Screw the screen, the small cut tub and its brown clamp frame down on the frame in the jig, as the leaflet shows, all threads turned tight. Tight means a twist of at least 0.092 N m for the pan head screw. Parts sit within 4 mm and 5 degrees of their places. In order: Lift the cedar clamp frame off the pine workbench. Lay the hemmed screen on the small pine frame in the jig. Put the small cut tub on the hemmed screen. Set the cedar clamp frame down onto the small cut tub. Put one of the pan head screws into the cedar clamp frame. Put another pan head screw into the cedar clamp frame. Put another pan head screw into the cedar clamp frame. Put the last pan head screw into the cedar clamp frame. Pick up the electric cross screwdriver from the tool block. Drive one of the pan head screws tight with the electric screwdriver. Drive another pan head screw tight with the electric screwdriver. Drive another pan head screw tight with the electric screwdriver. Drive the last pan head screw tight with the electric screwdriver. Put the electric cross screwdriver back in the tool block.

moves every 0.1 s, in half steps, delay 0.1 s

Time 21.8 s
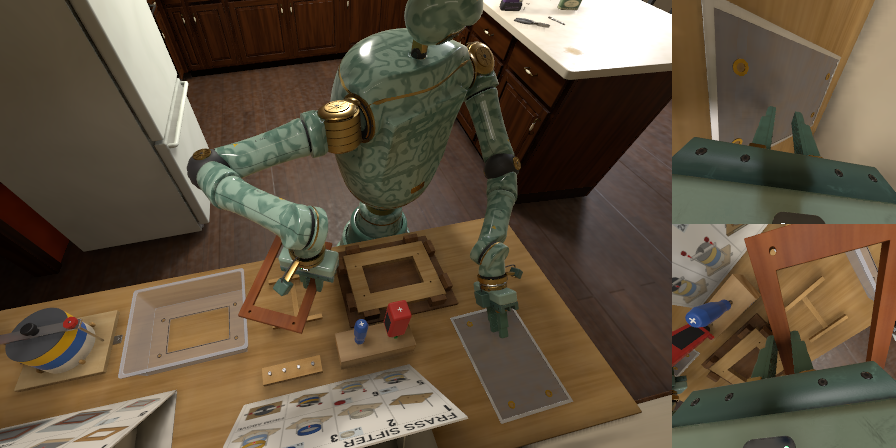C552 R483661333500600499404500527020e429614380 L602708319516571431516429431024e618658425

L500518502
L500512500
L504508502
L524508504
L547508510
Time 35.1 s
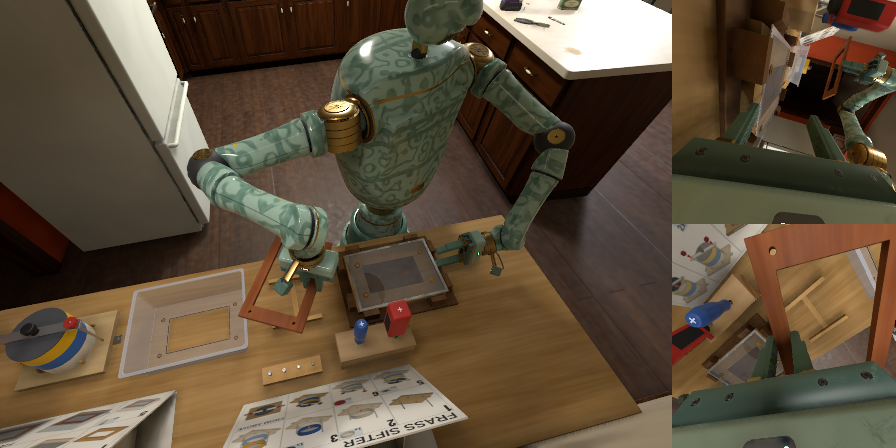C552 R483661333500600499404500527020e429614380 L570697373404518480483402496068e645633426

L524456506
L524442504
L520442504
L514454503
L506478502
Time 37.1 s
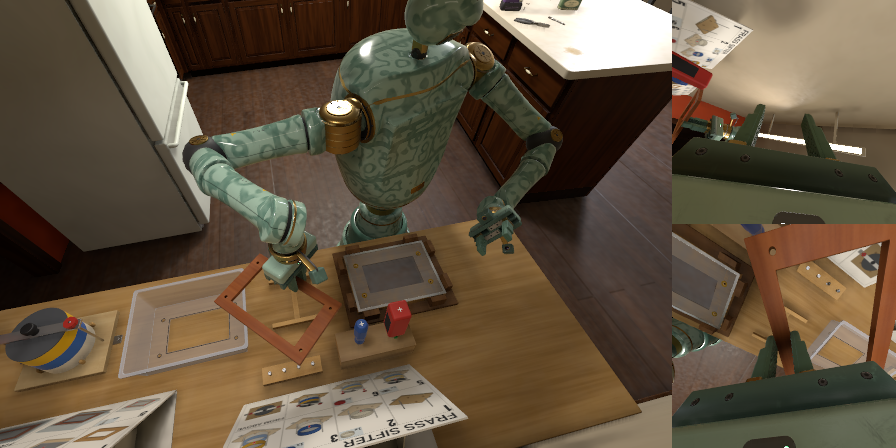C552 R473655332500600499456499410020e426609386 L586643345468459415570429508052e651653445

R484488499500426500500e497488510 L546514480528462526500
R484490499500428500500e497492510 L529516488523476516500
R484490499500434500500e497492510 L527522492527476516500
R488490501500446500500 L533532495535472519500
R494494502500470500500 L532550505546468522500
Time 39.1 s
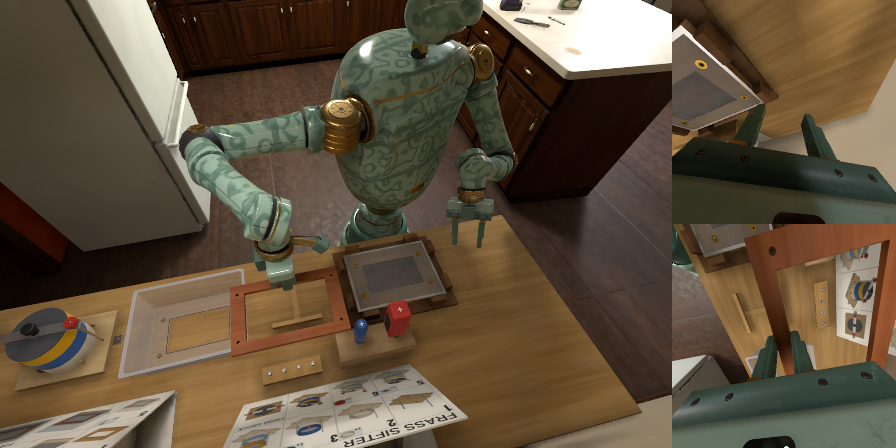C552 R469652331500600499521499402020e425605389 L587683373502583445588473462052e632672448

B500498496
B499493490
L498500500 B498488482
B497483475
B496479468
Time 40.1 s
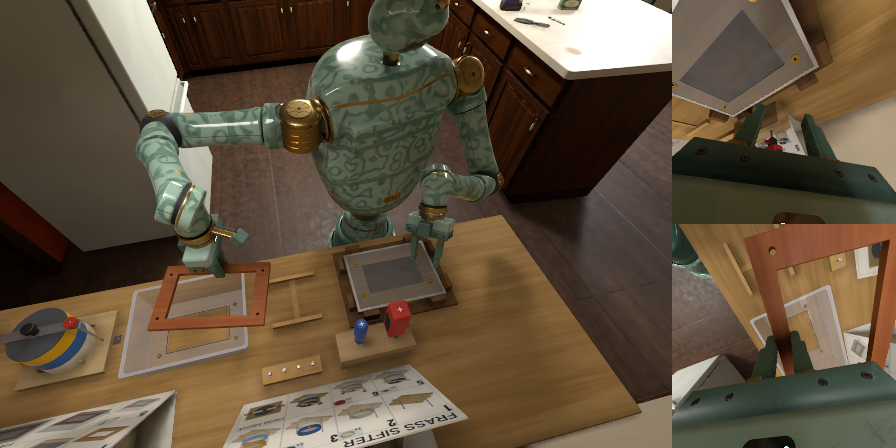C552 R422652343500600499499499400020e392605408 L547683357490583446578473444052e607672420

B491459437
R500498504498498500500 B491457435
B491456432
R500500500500500500500 B490455431
B490455432
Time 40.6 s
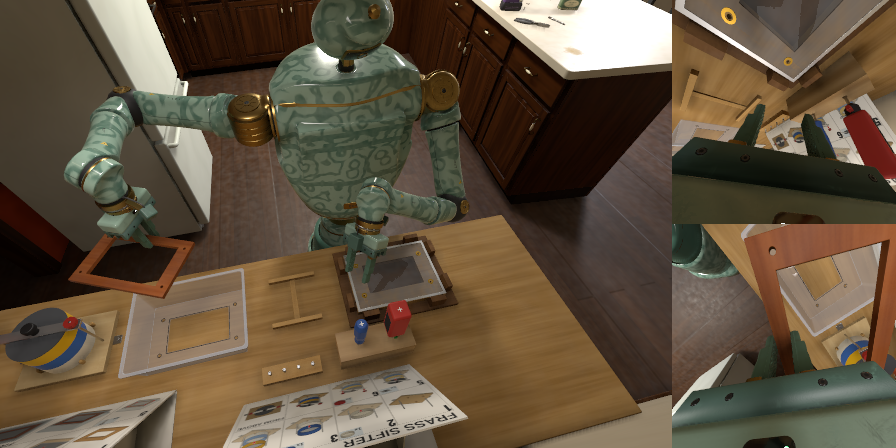C552 R375653367500600499475499403020e362605438 L499683351477583450562473426052e573672397

B490455431
B491457433
B491458435
R502496502 B492459438
B492461442
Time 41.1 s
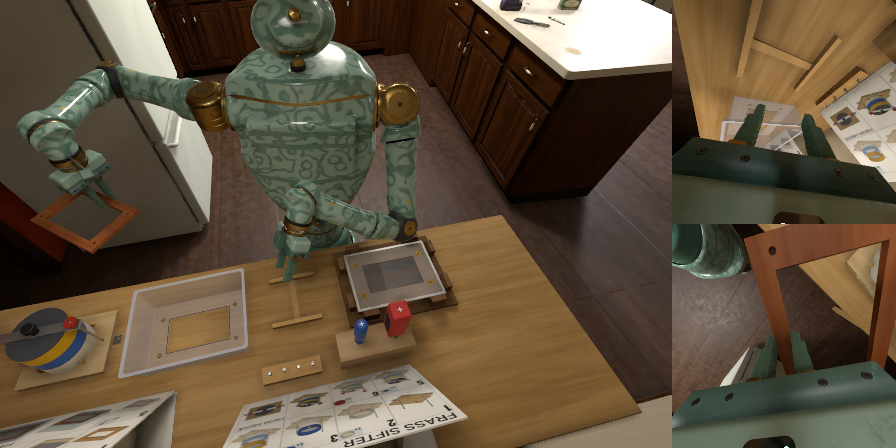C552 R335652403500600499452499413020e340605475 L451683356465583457542473413052e533672382

B493465447
B494469452
B495472457
B495476463
B496480470
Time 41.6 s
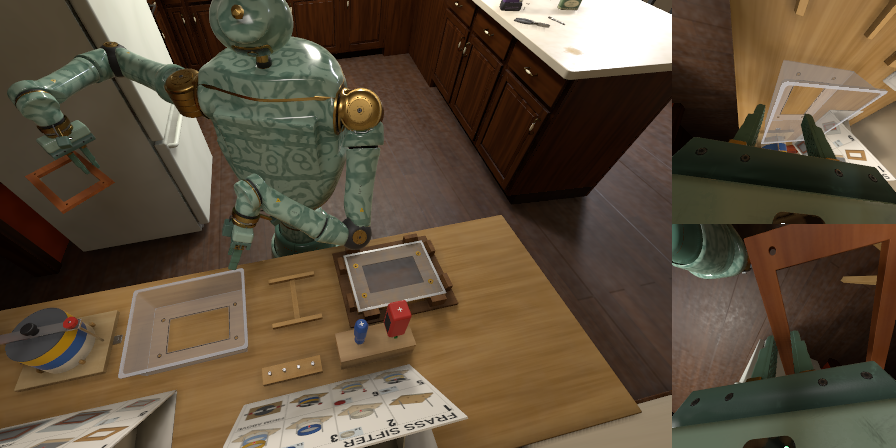C552 R312652433500600499437499422020e330605503 L418683367458583464526472407052e505672378

B497485478
R504498498 B499490485
B499495492
hold
hold
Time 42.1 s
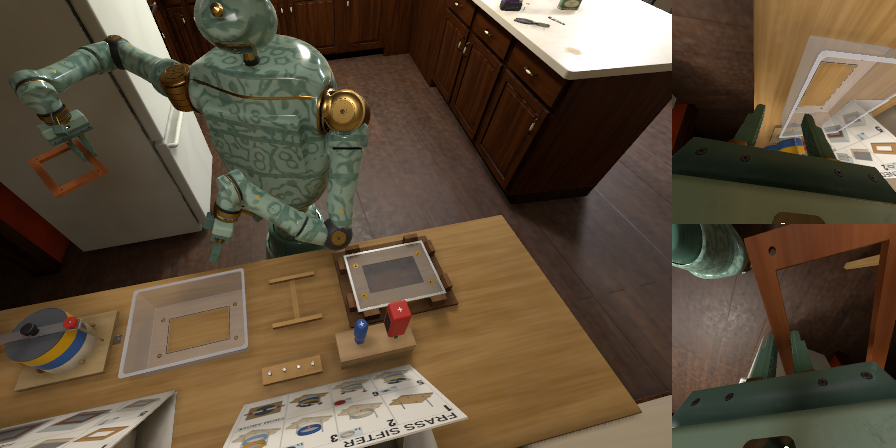C552 R307653443500600499433499426020e328605512 L409683371457583466521472406052e496672378

hold
hold
hold
hold
L498498498
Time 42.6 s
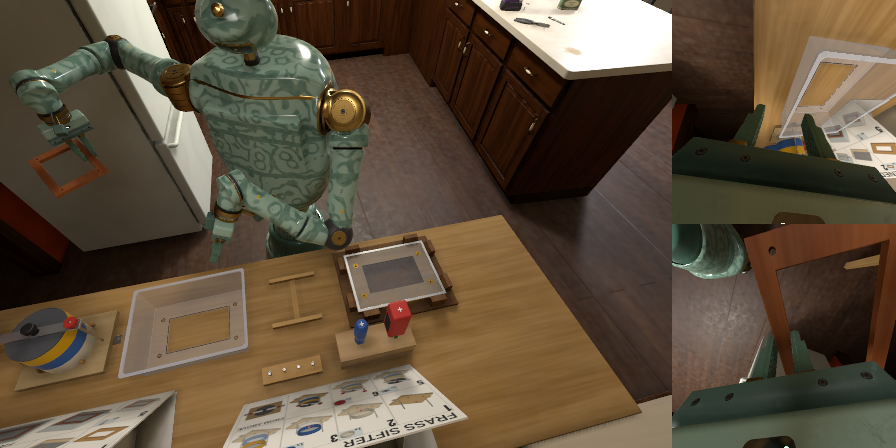C552 R307652442500600499433499426020e328605511 L410683371457583466521472406052e496672378

L485496487
L466496475
L443498459
L434500448
L451516462500502500500
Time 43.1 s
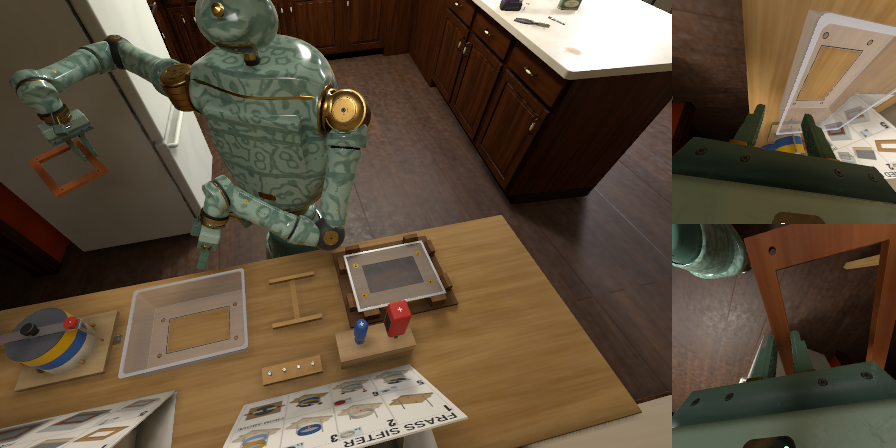C552 R307652442499600499433499426020e328605511 L399682363457583466521473406052e488668375

L475532482
L492524495
hold
hold
hold
L491520491500500502494
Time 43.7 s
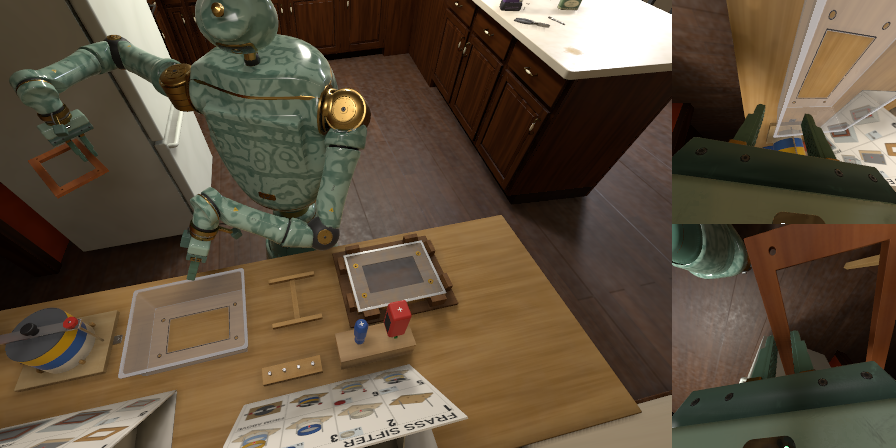C552 R307652442500600499433499426020e328605511 L395687360457583466520472406052e487667376

L478544480500500504486
L470556475
L468558475500500502494
L472556478
L475548482
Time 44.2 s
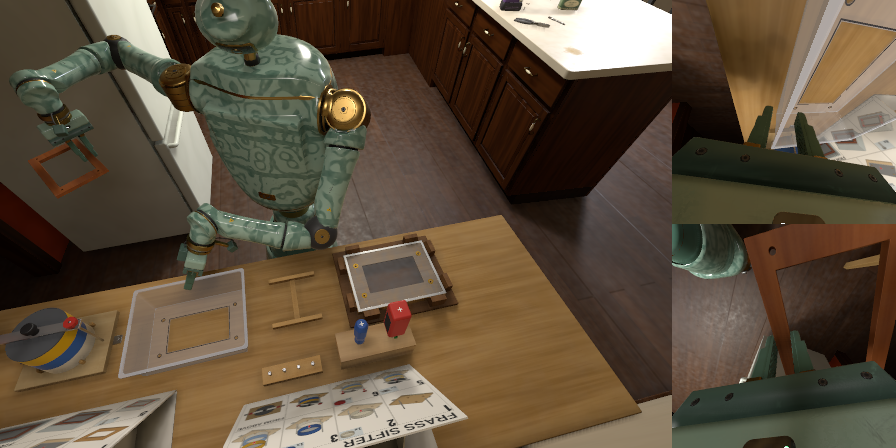C552 R307652442500600499433499426020e328605511 L389699355455583466521473406032e484668377

L485528489
hold
hold
L502498500500500500468
hold
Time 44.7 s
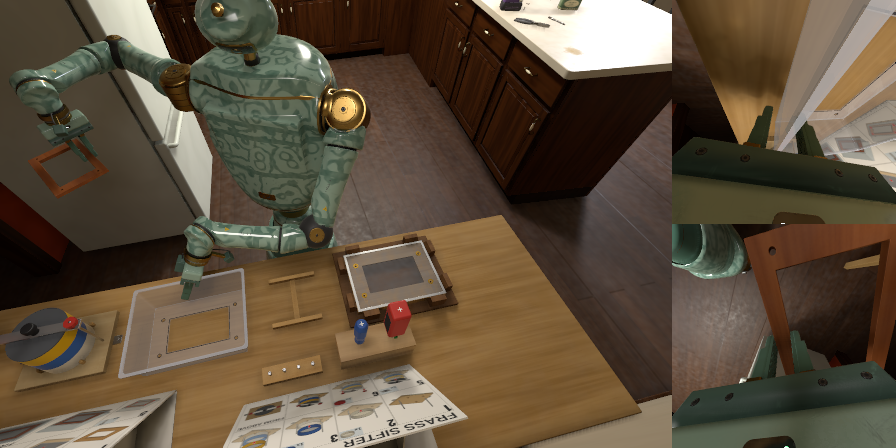C552 R307652442500600499433499426020e328605511 L386704353455582466521473406032e483667377

hold
hold
L500496502
L500484502
L500466500
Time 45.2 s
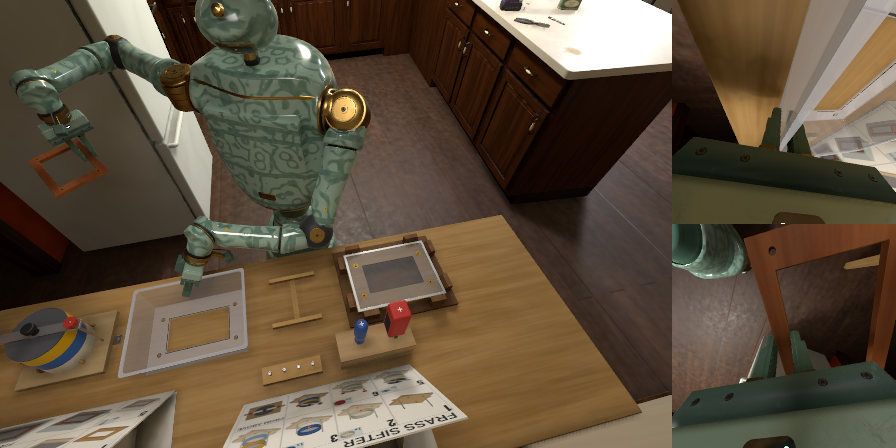C552 R307653442500600499433499426020e328605511 L386703353455583466521473406010e483667377

L500450498
L500440500
L500446500
L500458500
L500476500
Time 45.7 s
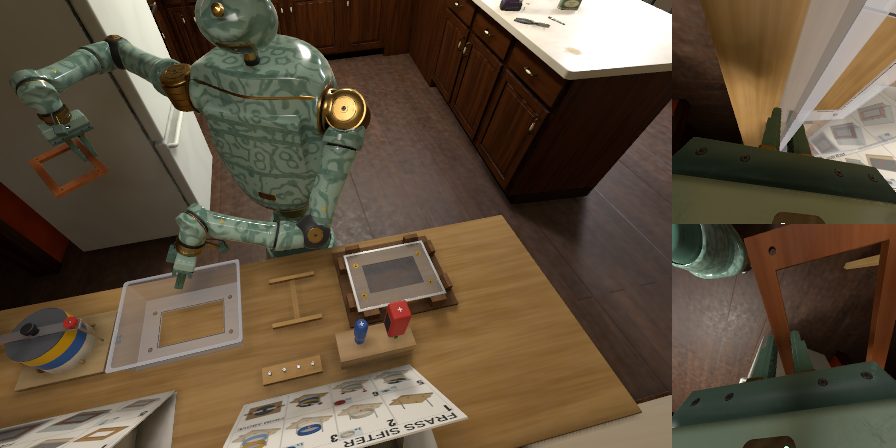C552 R307652442500600499433499426020e328605511 L386690353455583466521473406010e481664375

hold
L502498500
hold
L504498502498500500500
L515488513498508500500
L530478529498520500500
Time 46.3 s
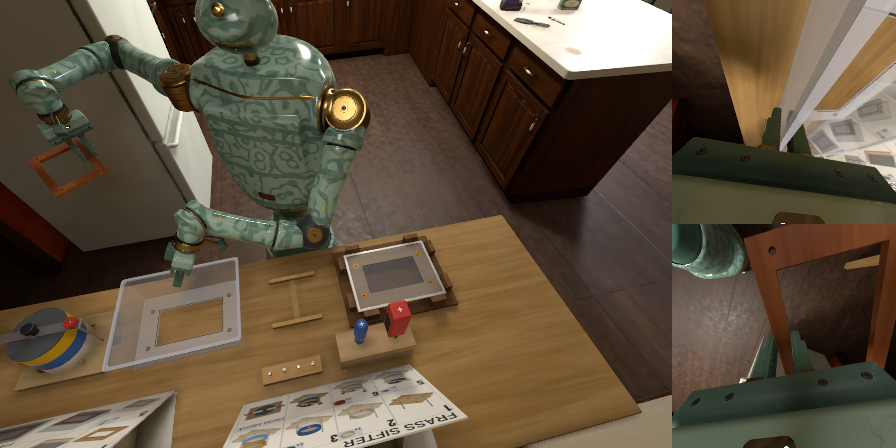C552 R307653442500600499433499426020e328605511 L386689353455582466520473406010e482665375

L550464548498534500500e556500478
L567454566500544500500
L578448577500552498500
L582446579500554498500
L582444579500554498500
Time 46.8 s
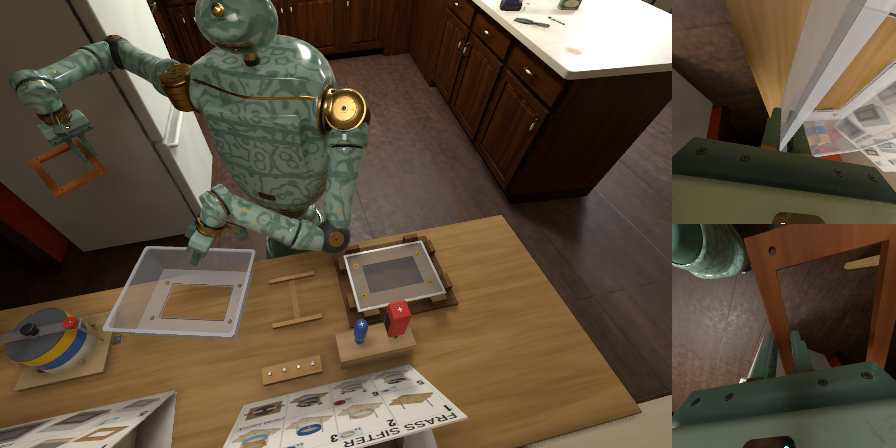C552 R307652442500600499433499426020e328605511 L403678369445582485485472405010e500663368

L582444579500554498500
L582446579500554498500
L576450574500550498500e548468478
L561460559500540500500
L543472542500528500500
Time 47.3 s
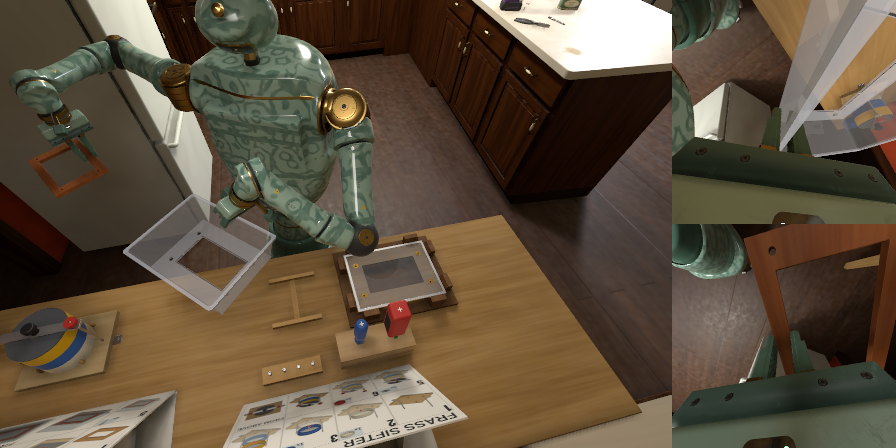C552 R307652442500600499433499426020e328605511 L424665389446583511443473423010e514655363

L522484522500516500500
hold
hold
hold
B500501502
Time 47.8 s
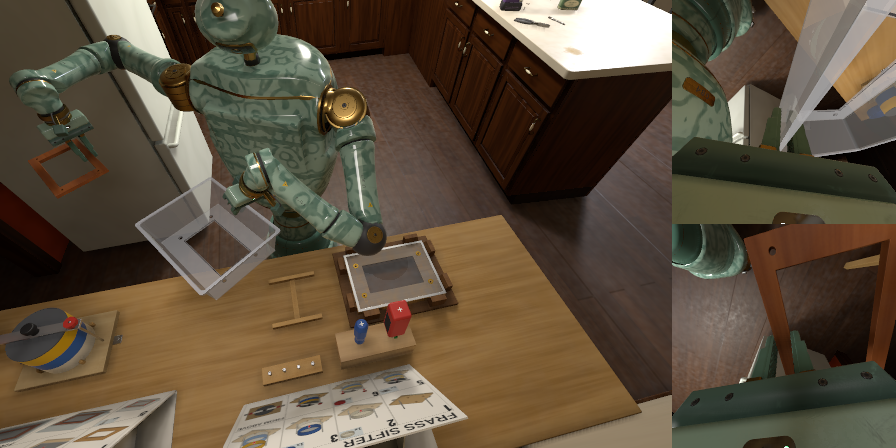C552 R307652442500600499433499426020e328605511 L428662393447583517436473428010e515653362

B500502509
L502498500 B500505519
B499508529
B499511538
B499513548
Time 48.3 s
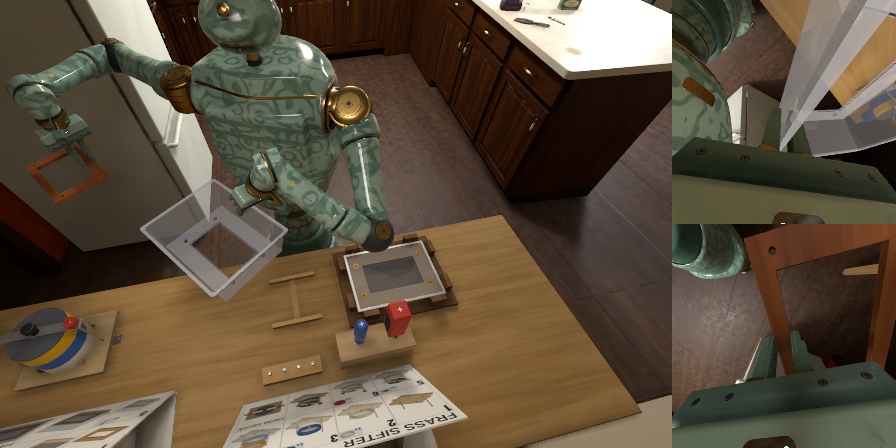C552 R311653432500600499438499421020e328605500 L435662391446583513440473424010e526653366

B498514555
B498516562
B498518568
B498520573
B497521578
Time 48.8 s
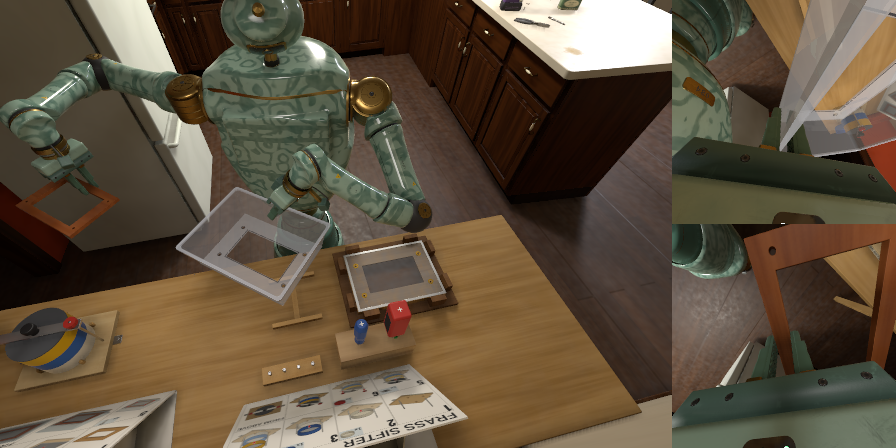C552 R329653399500600499458499409020e331605468 L459662388445583500459473413010e556653385

B497521580
B497522581
L500498502498500500500 B498522580
B498521579
B497520577
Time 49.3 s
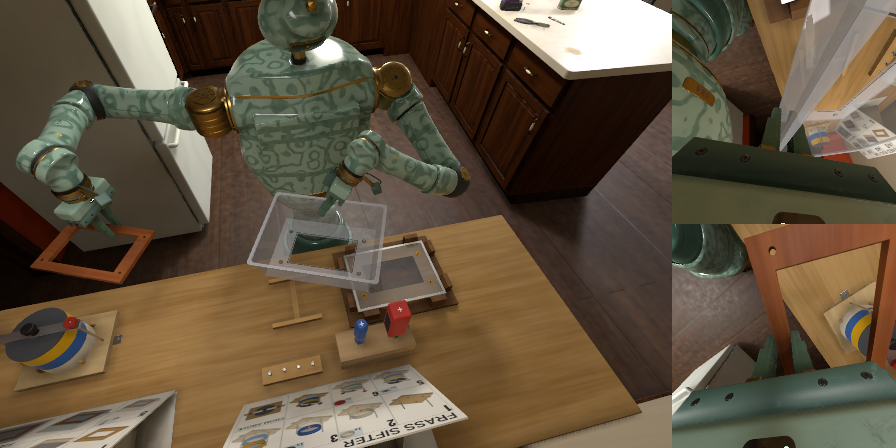C552 R365652364500600499487499401020e345605429 L492662391447583484487473405010e585653418

B497519572
B498518567
B499517561
B499515554
B499512546
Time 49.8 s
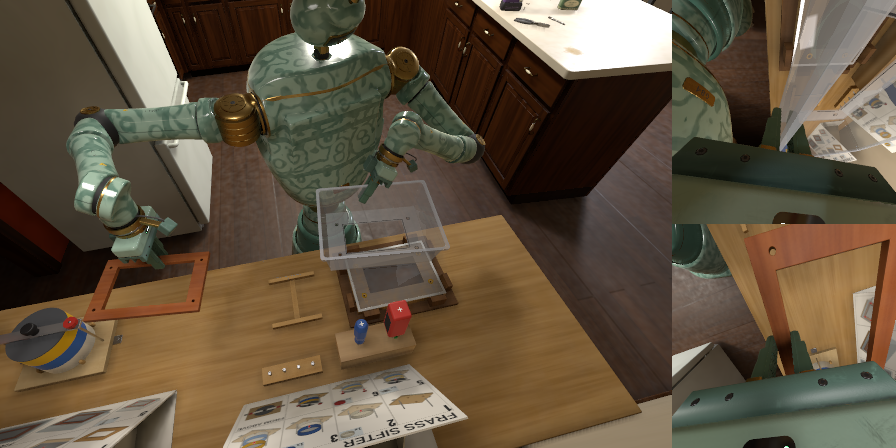C552 R402652343500600499512499401020e365605403 L518662402453583471512473404010e600653450

B499510538
B499507528
B499505518
hold
hold
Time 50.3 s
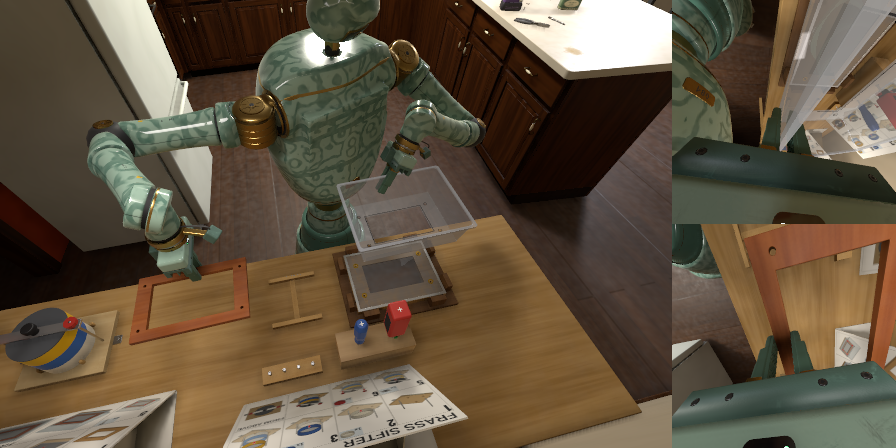C552 R419652338500600499523499403020e374605394 L528662409456583466522473406010e604653463

hold
hold
hold
L499512490
L498530474
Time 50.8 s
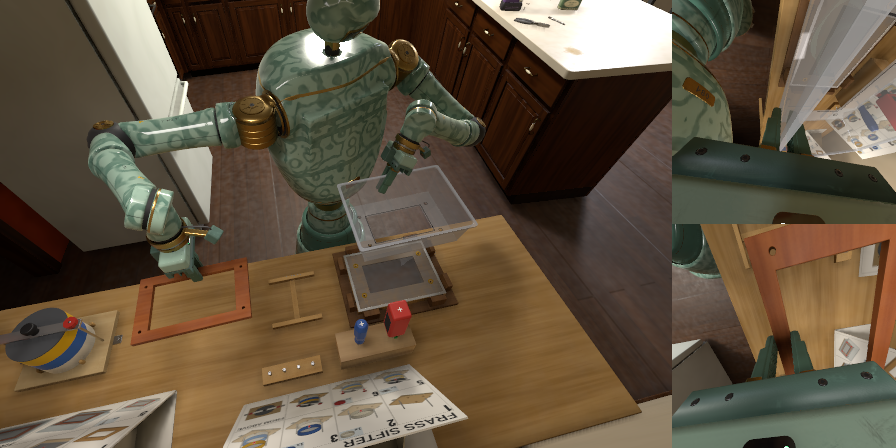C552 R419652338500600499523499403020e374605395 L528662409456583466522473406010e603654463

L496550455500502500500
L497564444498504500500
L495572439e452550500
L497572442498502498500e452546498
L497560460e464534503
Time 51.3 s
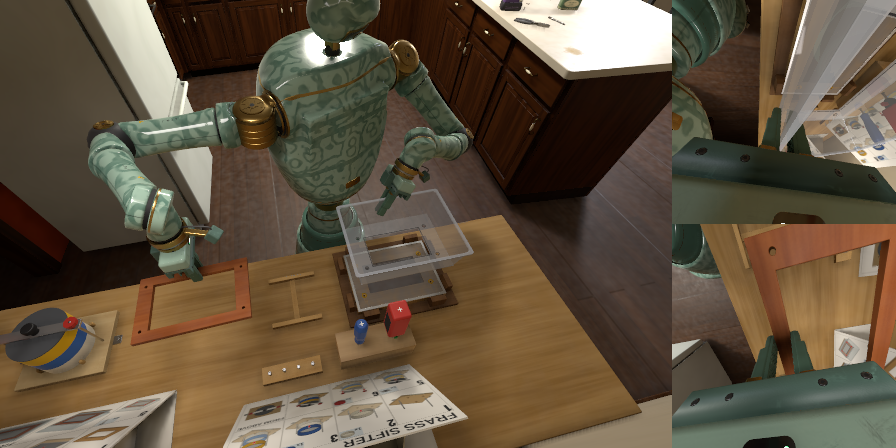C552 R419652338500600499523499403020e374605395 L527678395455583467519473406010e593665462

L500546480e477524510
L500524494e489514509
Le496506504
L500498500
hold
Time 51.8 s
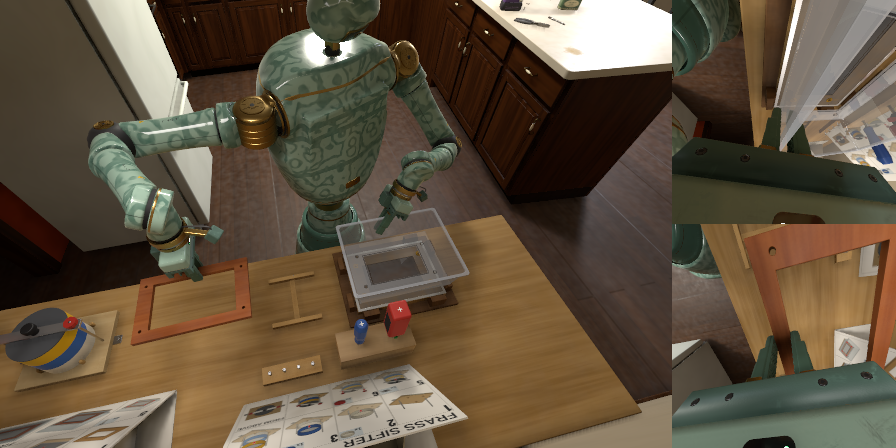C552 R419652338500600499523499403020e374605395 L527687391456583467519473406010e590669463

L500500500
L500514498500500502500
L500528498
L500534498
L500530500
L500528500
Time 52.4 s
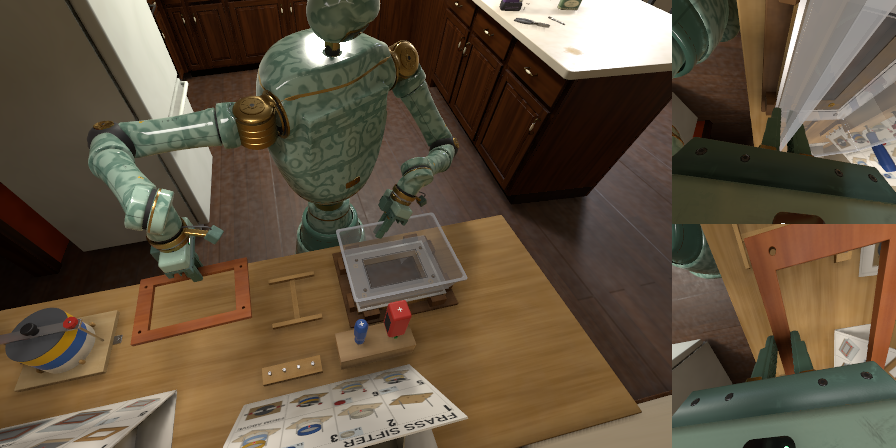C552 R419652338500600499523499403020e374605395 L526693390455583467519473406010e588672466

L500524502
L502514502
L502504502500500500524
L502502500
hold
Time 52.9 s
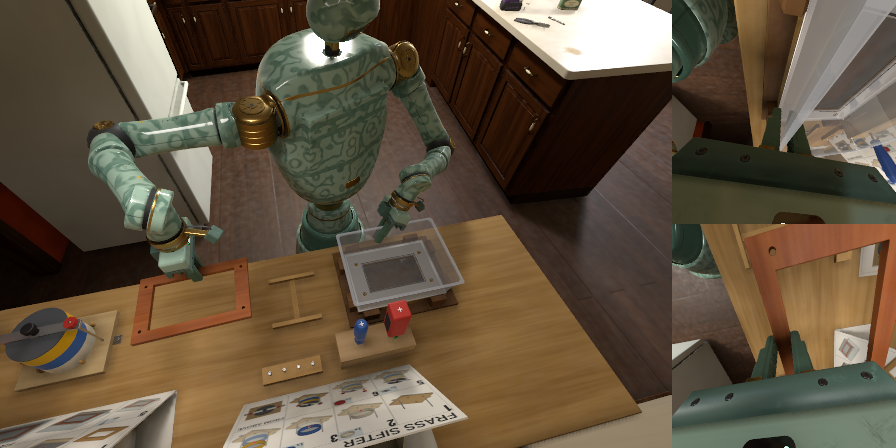C552 R418652338500600499523499403020e374605395 L526697390455583467519473406028e587673468

hold
L500494502
L509480507
L521464514
L530446521e532476505
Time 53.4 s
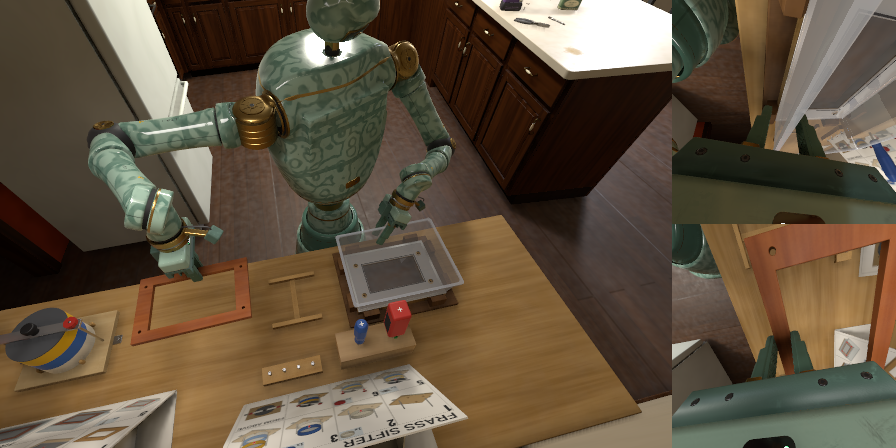C552 R419653338500600499523499403020e374605395 L528694391455583467519473406034e590671468

L534436525
L530442523
L525456518
L513476509
L504492502
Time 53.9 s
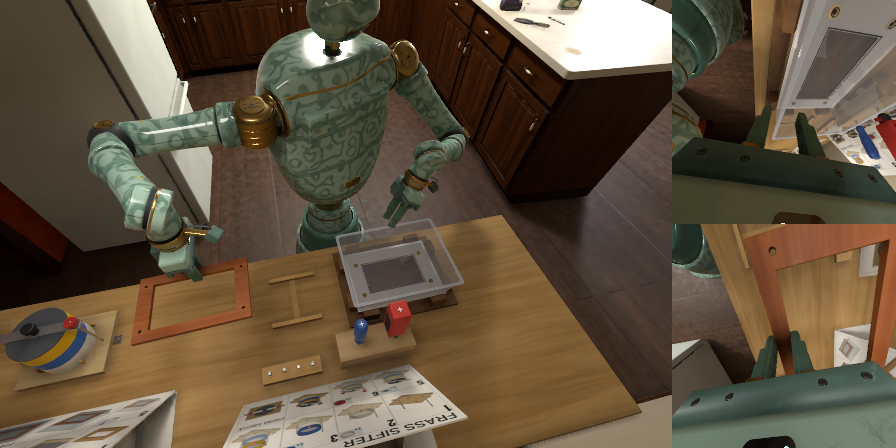C552 R419652338500600499523499403020e374605395 L536681396455583467519473406034e598664469

hold
hold
R527498512 L521498516500500500503
R556498523 L543500534500500500506
R589496535 L568502552e534488577
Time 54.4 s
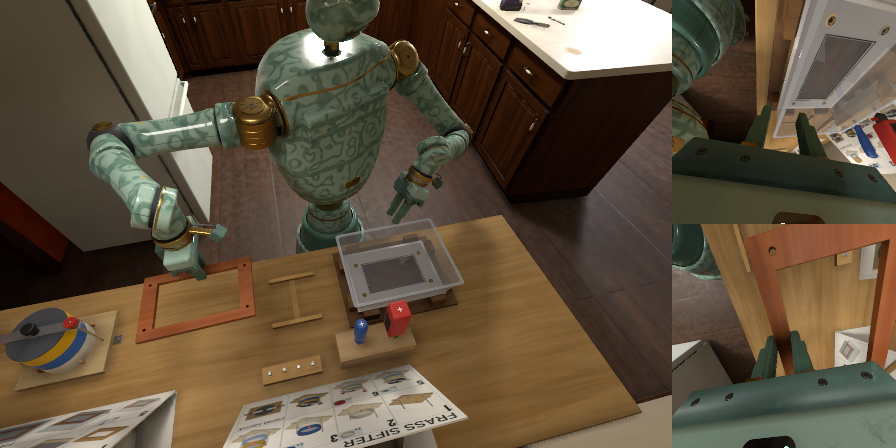C552 R424652340500600499523499403020e375605392 L540680400455583467519473406040e601663474

R611496543 L585502565500502500505e538480599
R621496548 L594502572e539468612
R623496548 L596502572502500500505e533458613
R623498548500502500500 L596500572e525450612
R623498548 L596500574500500500504
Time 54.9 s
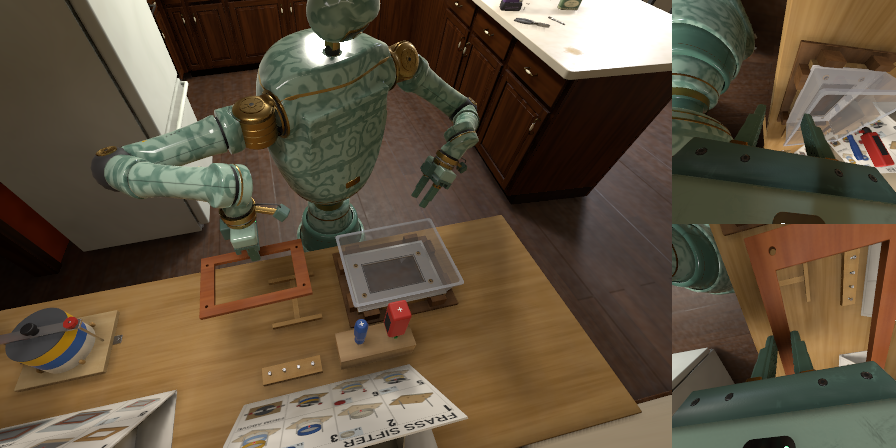C552 R456652352500600499522499402020e387609370 L565681418455583468519474406050e610654503

R624496548 L596502574
R623496548 L593502570
R623498548500500498500 L576502556
R625498546 L551500538
R625498546 L526500520
